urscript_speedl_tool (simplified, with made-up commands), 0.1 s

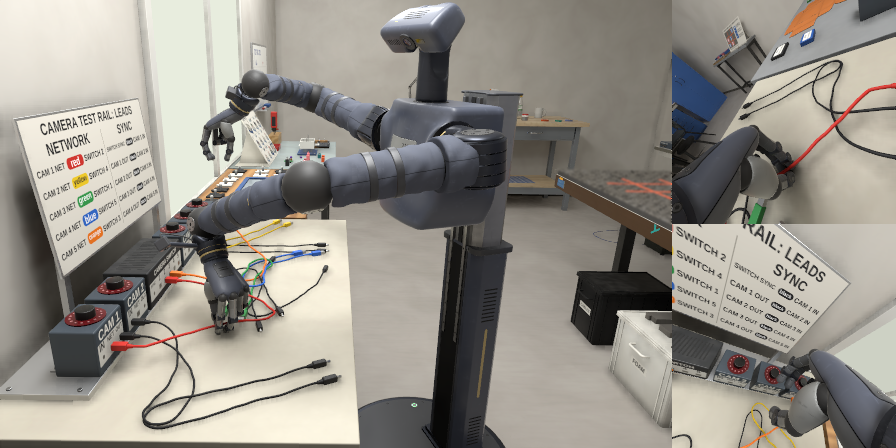R -320 246 1347, -2 100 -7, -96 0 28, 34, tips 15 23 124, 24 71 125, 6 71 125, -10 40 66, -21 39 60. L -235 526 913, -6 100 -4, -64 0 76, 1, tips 15 -38 124, 24 -53 126, 6 -55 126, -10 -40 66, -22 -39 60. Base. Camera 544, 0 31 95, 100 -1 0

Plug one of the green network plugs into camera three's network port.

right: speedl(in_tool([0.000, 0.000, 0.000, 0.00, 0.00, 0.00]), a=5)
right: rq_move(166)
right: set_thumb([0.000, 0.000, 0.000])
right: set_index([0.000, 0.000, 0.000])
right: set_middle([0.000, 0.000, 0.000])
right: set_ring([0.000, 0.000, 0.000])
right: set_little([0.000, 0.000, 0.000])
left: speedl(in_tool([0.010, -0.007, -0.024, 0.00, 0.00, 0.00]), a=5)
left: rq_move(255)
left: set_thumb([0.000, -0.012, 0.000])
left: set_index([0.000, 0.019, 0.000])
left: set_middle([0.000, 0.014, 0.000])
left: set_ring([0.000, 0.000, 0.000])
left: set_little([0.000, 0.000, 0.000])
set_base([0.000, 0.000, 0.00])
